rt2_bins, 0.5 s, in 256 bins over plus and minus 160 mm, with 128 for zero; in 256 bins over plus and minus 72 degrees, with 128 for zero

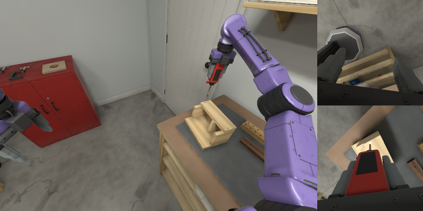R 610 -452 329, 3 2 -100, -27 -96 -2, 46. L 424 279 321, 0 0 -100, 93 -37 0, 88. Base. Head -15 43. Camera 134 -24 655, 70 -19 -68, -27 -96 0

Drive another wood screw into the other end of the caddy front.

0 87 89 130 148 93 114 156 128 128 128 128 128 128 15 128 128 128 128 128
